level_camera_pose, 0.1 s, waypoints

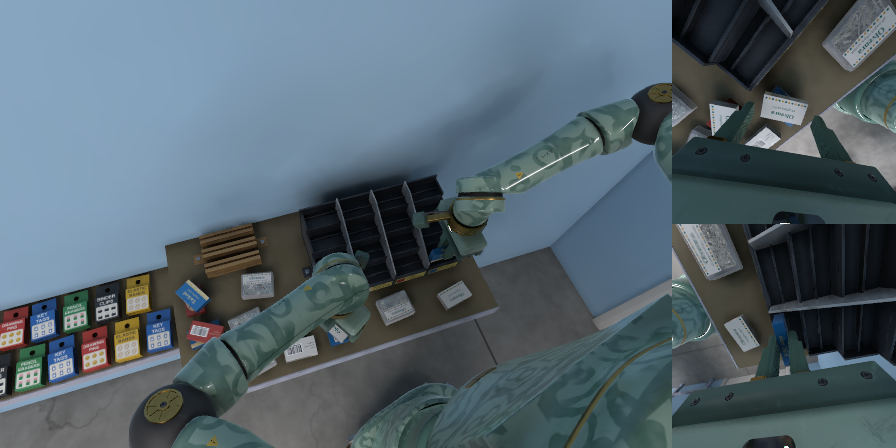R 250 792 381, -2 100 0, -30 0 95, 13. L 22 816 236, 0 100 1, 75 1 -66, 80. Base. Camera 869, 2 87 48, 100 -3 0
R563698345498600500470500595013 L506704309500600501575501434080 B500500500

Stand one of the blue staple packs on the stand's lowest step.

R563703345499600500469500595011 L506710309500600502575501434080
